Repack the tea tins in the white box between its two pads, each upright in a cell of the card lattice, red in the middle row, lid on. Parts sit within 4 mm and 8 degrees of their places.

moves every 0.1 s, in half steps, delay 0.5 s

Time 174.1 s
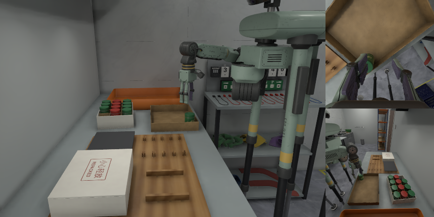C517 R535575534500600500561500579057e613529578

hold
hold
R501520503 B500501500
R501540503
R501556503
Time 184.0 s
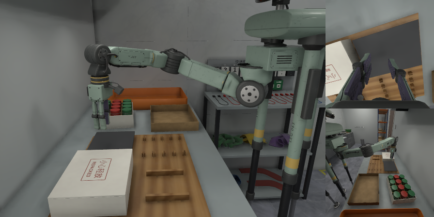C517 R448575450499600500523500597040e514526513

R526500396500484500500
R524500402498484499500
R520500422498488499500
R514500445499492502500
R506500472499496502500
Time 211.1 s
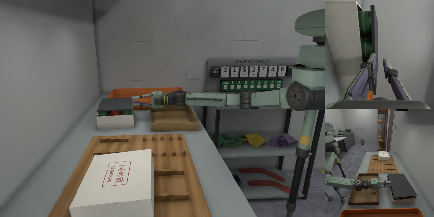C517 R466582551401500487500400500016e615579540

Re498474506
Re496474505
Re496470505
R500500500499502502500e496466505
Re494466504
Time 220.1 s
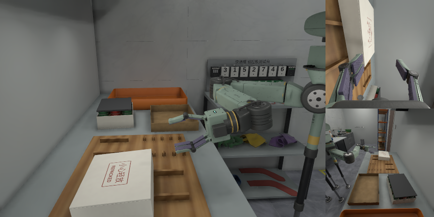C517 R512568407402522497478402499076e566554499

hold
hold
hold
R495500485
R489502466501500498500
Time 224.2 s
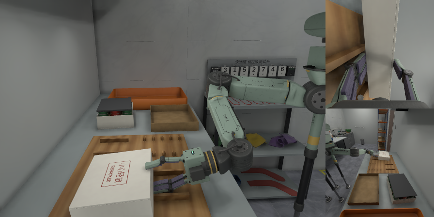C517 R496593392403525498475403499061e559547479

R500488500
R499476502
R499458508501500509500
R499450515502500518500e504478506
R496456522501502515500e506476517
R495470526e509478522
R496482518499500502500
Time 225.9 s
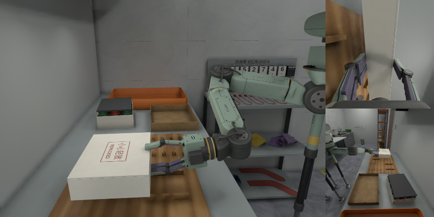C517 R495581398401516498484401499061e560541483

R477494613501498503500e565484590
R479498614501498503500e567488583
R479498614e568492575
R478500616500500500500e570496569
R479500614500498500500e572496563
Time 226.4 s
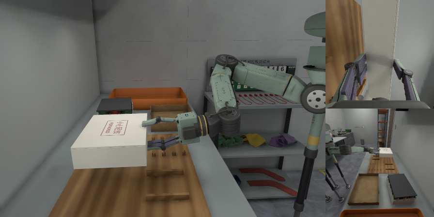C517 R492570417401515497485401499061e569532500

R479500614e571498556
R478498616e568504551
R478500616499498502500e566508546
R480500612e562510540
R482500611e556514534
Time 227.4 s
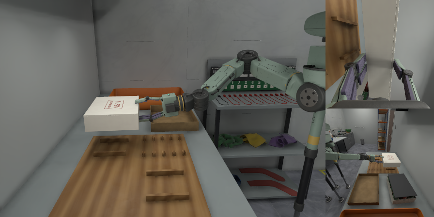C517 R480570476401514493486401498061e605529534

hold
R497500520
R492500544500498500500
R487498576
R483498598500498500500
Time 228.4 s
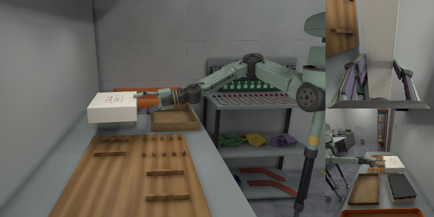C517 R476570498401515492485401498061e614534539

R480496610
R480496610501500498500
R481500602
R487510576500500500500
R493522542
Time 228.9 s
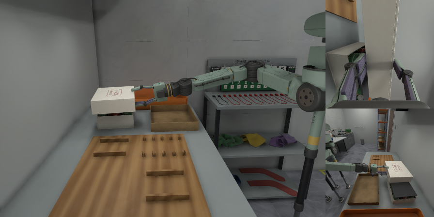C517 R470569528402517489484401496061e619541542

R496518518
hold
hold
hold
R499506497503500499500
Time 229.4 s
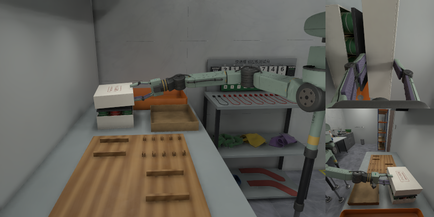C517 R466570551403519488482402495061e614549541

R499512497
R498518495503500499500
R498520495503500499500
R498516495503500499500
R497512497503500499500
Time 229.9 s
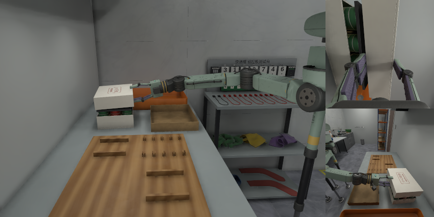C517 R465572553402519489482402495061e613551541

R497510497
R497508497501500498500
hold
hold
hold
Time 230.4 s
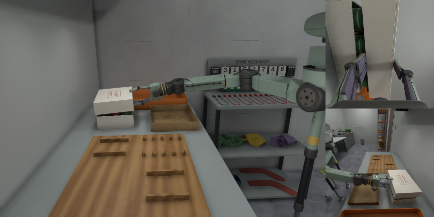C517 R465577552403521489480402493061e612552540

hold
hold
hold
R502500501
hold
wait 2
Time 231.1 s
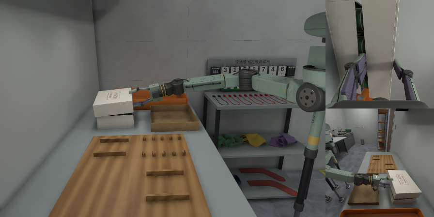C517 R464578552403522489479403492061e611552540

R498502499
R498504499503500497500
R499506502
R504502506501500498500
R505504508496500499500
R506504507491500501500
R505508504490500503500
R503508503494500504500
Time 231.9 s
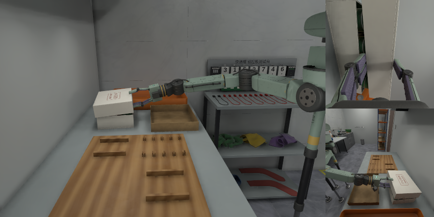C517 R464579552403522489479403492061e611552540

R502508501
R502510501499500504500
R503512499500500506500
R502512501
R503510499
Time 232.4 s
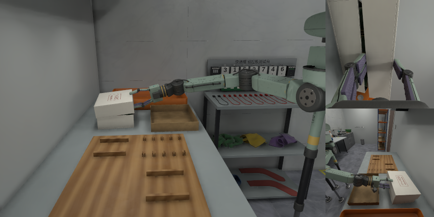C517 R465580553403523489477403495061e611553540

R502510501499500502500
R500512500
R500512500
R501510498
R501510498
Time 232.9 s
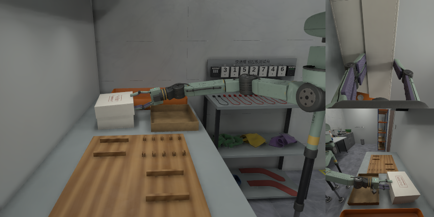C517 R465583553403519488481402496061e612559540

R500510500499500502500
R500512500
R500512500
R500508500
R500506500
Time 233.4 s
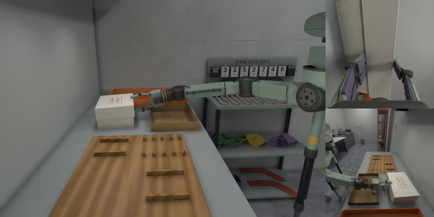C517 R465586553402519488482402496061e613562540

R500504500502500501500
hold
hold
hold
R500502500501500498511
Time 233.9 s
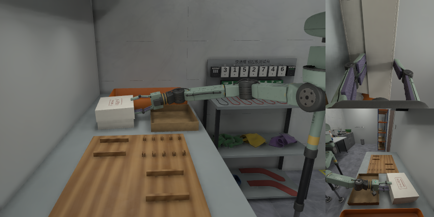C517 R465589553402518488483402497061e613565540

hold
hold
hold
hold
hold
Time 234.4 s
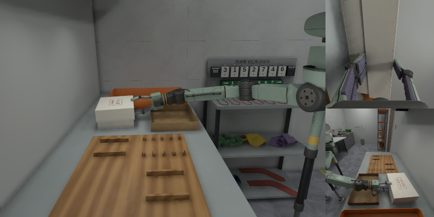C517 R465589553402517488483401497061e613566539

R504500500
R511500500
R518498503
R522496504
R532482506500500500540
R545460506500500500540
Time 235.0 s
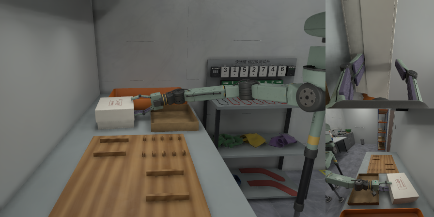C517 R465589553402518488483402497072e612566540

R553436507500500500540
R551418506500500500540
R541420505500498500537
R529438502
R517462500
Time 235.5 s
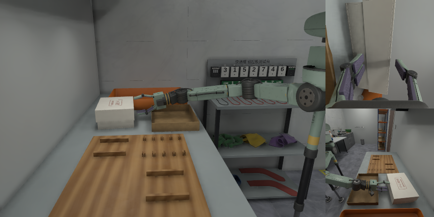C517 R470588553402517488483402497072e618564542

hold
hold
hold
hold
hold
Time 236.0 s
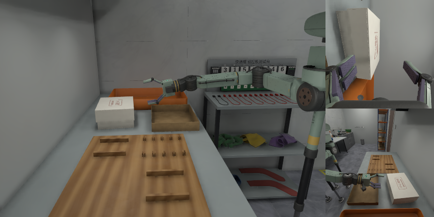C517 R482570555402517488483402497109e630549546

hold
hold
hold
hold
hold
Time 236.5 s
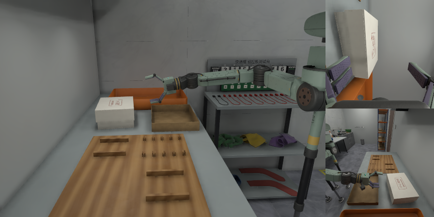C517 R483568555402517488483402497120e631548546

hold
hold
hold
hold
hold
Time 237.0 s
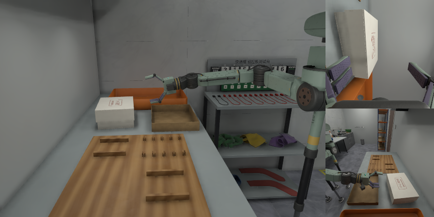C517 R483568555402517488483402497120e631548546

done
